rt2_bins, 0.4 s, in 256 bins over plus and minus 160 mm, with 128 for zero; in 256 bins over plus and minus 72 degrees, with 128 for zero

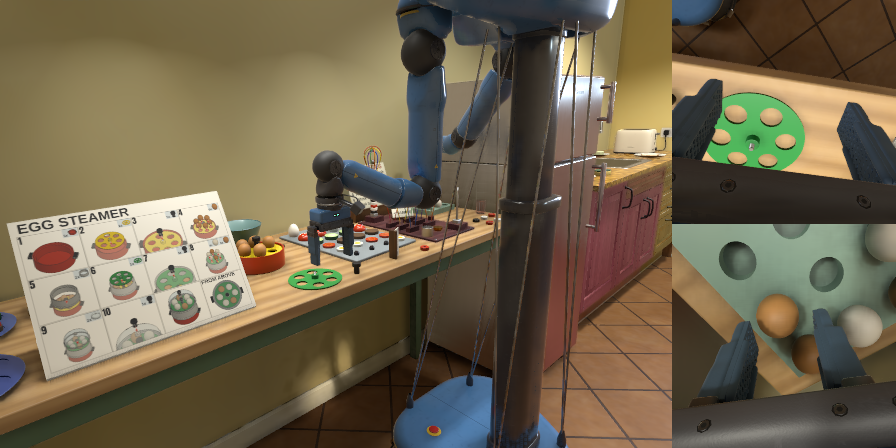R 616 -442 77, 3 6 -100, 38 92 7, 46. L 121 513 107, 0 1 -100, 0 100 1, 94. Base. Camera -676 1122 446, 76 -60 -25, -63 -78 -5

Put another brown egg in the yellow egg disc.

0 128 126 113 127 129 148 130 128 128 128 128 128 128 0 128 128 128
